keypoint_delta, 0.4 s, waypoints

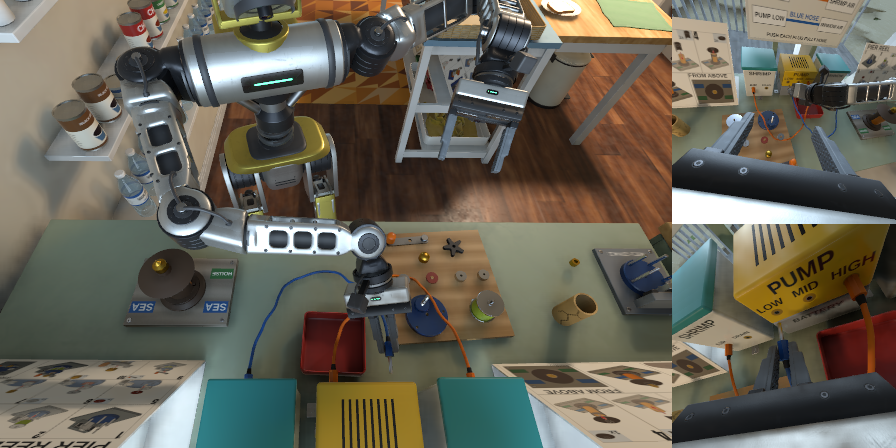R 112 634 143, 24 70 -68, -95 31 -1, 15. L 239 414 400, -25 57 -78, -95 0 31, 80. Base. Camera 742, 2 84 54, 100 -3 0

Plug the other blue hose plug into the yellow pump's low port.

R501499498485505499512496500 L500500500
